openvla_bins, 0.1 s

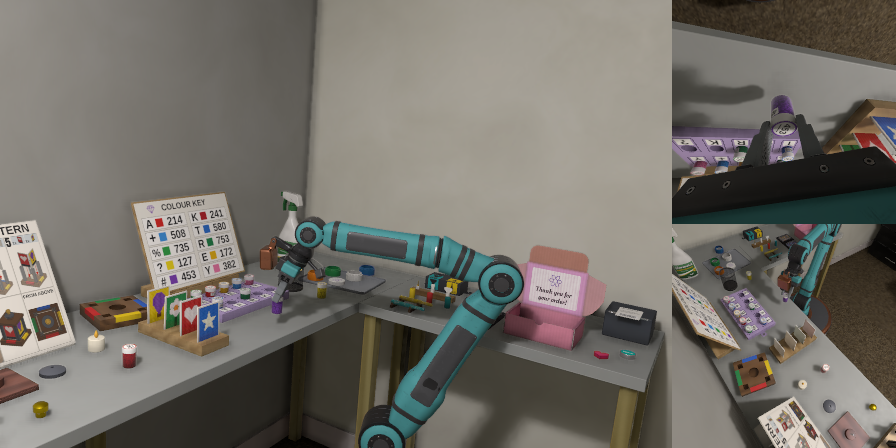R -173 216 1811, -45 86 24, -18 18 -97, 33. Camera 1609, 7 -98 -19

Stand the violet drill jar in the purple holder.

116 119 135 127 134 129 66
